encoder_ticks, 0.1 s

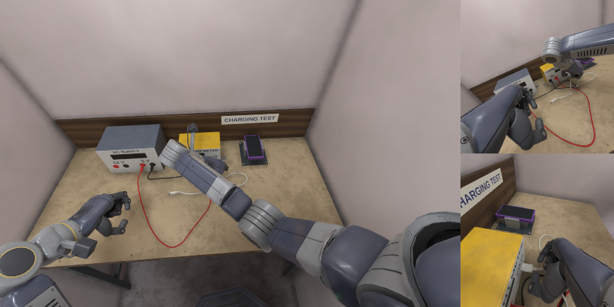R joints -26 46 -16 47 -23 -102 153, 574 -47 43, 47 1 -88, -31 -93 -17, 11, tips 17 29 107, 18 65 108, 7 44 74, -10 40 65, -22 40 58. L joints 28 -6 3 129 44 -90 -24, 381 205 158, 16 -34 -93, -96 17 -23, 11, tips 18 -29 106, 18 -65 108, 6 -44 74, -10 -40 66, -21 -39 60. Torso joints 614. Base. Camera 109 -15 672, 63 -14 -76, -21 -98 0
1750,2570,1862,2583,1786,882,3790,11,17,29,107,18,65,108,7,44,74,-10,40,65,-22,40,58,2371,1981,2080,3521,2544,1029,1781,11,18,-29,106,18,-65,108,6,-44,74,-10,-40,66,-21,-39,60,614,0,0,2048

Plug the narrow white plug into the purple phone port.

1750,2569,1861,2593,1785,874,3786,11,17,29,107,18,65,108,7,44,75,-10,40,65,-21,39,60,2371,1981,2080,3521,2544,1029,1781,11,18,-28,107,18,-65,108,6,-44,74,-10,-40,66,-21,-39,60,614,0,0,2048
